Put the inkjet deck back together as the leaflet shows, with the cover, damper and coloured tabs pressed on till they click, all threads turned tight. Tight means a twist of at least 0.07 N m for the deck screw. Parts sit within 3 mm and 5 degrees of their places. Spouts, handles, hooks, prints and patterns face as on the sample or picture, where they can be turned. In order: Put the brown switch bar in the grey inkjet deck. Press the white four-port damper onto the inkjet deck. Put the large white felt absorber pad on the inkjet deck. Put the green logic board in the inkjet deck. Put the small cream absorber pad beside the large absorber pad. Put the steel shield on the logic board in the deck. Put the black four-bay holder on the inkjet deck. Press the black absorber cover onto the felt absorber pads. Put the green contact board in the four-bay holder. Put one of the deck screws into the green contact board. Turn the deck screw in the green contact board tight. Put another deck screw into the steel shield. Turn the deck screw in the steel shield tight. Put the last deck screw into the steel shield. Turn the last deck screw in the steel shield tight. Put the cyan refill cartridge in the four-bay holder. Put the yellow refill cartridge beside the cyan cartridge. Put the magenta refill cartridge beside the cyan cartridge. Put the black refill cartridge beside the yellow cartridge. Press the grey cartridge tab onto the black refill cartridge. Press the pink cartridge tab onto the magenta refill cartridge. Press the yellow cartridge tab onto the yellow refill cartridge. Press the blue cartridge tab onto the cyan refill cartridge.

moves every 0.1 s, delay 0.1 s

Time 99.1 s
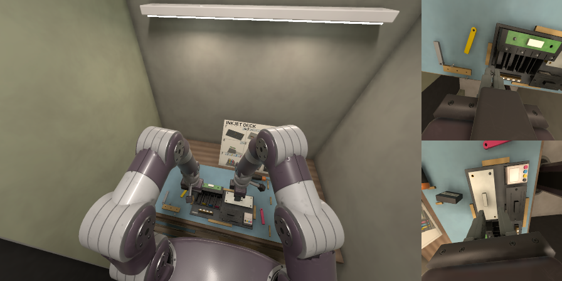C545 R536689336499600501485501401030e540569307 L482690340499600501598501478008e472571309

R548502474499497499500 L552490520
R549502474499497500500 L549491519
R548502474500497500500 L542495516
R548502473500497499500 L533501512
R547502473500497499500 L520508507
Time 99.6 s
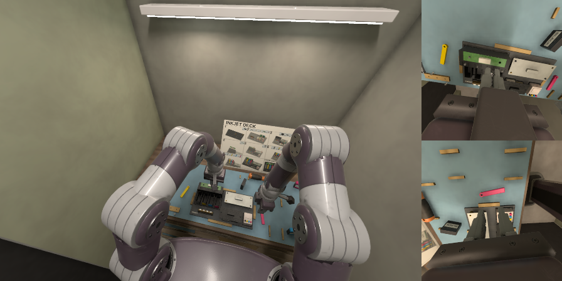C545 R562691322499600501490501400030e558566305 L507687350499600501598501478008e485574311

R547502473500497499500 L509511503
R548502473500497499500 L502509500
R548502474500497499500 L500504499
R543501476500498500500 L499501499
R537500481500498500500
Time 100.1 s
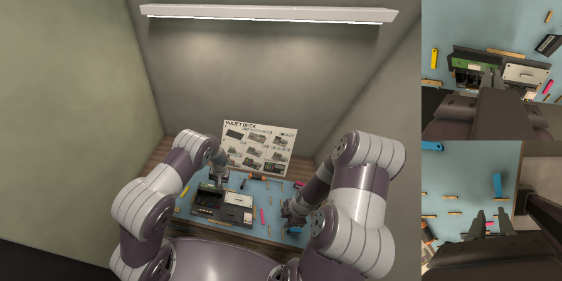C545 R587693307501600501496501400030e580566298 L511690352500600501598500478008e489579314

R528499488
R518498493500499500500
R508497498e504500493
R502498500
hold
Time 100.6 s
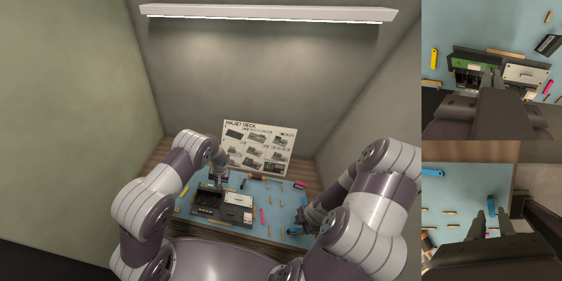C545 R597692302500600500498500400030e590566293 L511690352500600501598500478008e489578314

hold
hold
hold
hold
R498499500 L497499499
hold
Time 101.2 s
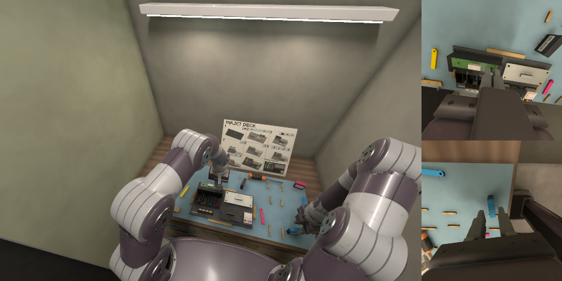C545 R598692302501600500498500400030e590566292 L511690352500600501598500478008e489578314

hold
hold
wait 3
L499501499
L500502500
L500503500
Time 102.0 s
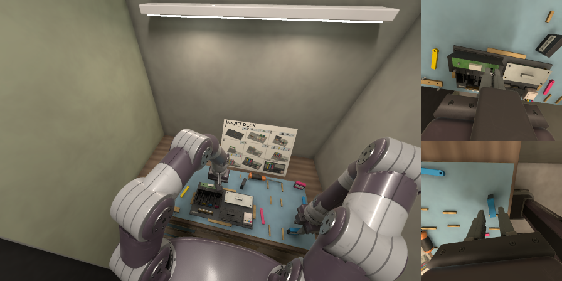C545 R598692302500600501498501400030e590566293 L511690352500600501598500478008e489578314

L500504499
L499504499
L499504499
L499504499
L499504499
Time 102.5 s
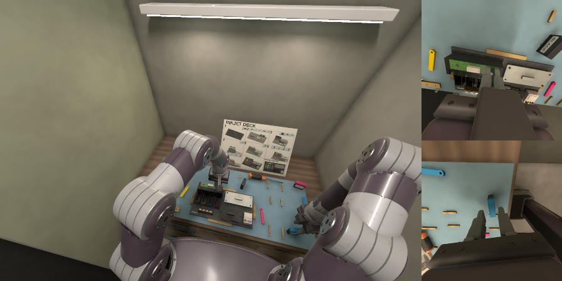C545 R598692302500600501498501400030e590566293 L511693352500600501598500478008e489580315

L499504499
L499503500
L499502500
L499499499
hold
